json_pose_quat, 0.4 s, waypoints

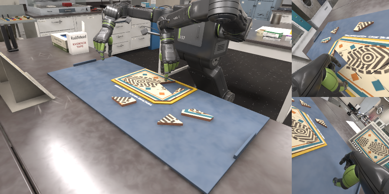R 483 -215 83, 1 0 -100, 88 48 1, 30, tips 15 15 125, 15 78 125, 6 44 74, -10 40 66, -22 39 60. L 351 77 48, -6 -13 -99, -47 -87 14, 35, tips 15 -13 124, 15 -81 126, 6 -45 64, -10 -42 56, -22 -41 51. Base. Camera 951 663 399, -56 -66 -49, -77 63 2
{"right": {"position": [0.483, -0.215, 0.083], "rotation": [0.002, 0.508, 0.861, 0.004], "gripper": 0.030, "thumb": [0.015, 0.015, 0.125], "index": [0.015, 0.078, 0.125], "middle": [0.006, 0.044, 0.074], "ring": [-0.010, 0.040, 0.066], "little": [-0.022, 0.039, 0.060]}, "left": {"position": [0.351, 0.077, 0.048], "rotation": [0.069, 0.967, -0.243, -0.013], "gripper": 0.035, "thumb": [0.015, -0.013, 0.124], "index": [0.015, -0.081, 0.126], "middle": [0.006, -0.045, 0.064], "ring": [-0.010, -0.042, 0.056], "little": [-0.022, -0.041, 0.051]}, "base": [0.000, 0.000, 0.000]}

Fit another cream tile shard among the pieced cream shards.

{"right": {"position": [0.483, -0.216, 0.083], "rotation": [0.002, 0.508, 0.861, 0.003], "thumb": [0.015, 0.016, 0.125], "index": [0.015, 0.077, 0.126], "ring": [-0.010, 0.040, 0.065], "little": [-0.021, 0.039, 0.060]}, "left": {"position": [0.351, 0.077, 0.054], "gripper": 0.033, "thumb": [0.014, -0.014, 0.124], "middle": [0.006, -0.044, 0.073], "ring": [-0.010, -0.040, 0.062], "little": [-0.021, -0.039, 0.058]}}
